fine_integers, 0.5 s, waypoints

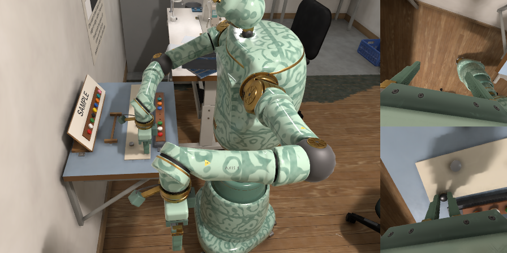R 437 86 874, -1 0 -100, -3 -100 0, 19. L 365 546 1057, 0 0 -100, 0 -100 0, 110. Base. Camera 400 966 1712, -11 -76 -64, -99 12 3
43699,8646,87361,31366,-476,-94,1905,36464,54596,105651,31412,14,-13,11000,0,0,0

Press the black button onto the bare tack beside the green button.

42227,4795,91361,31400,-400,-153,49,36482,54629,105584,31408,22,0,11000,-4,-5,-1
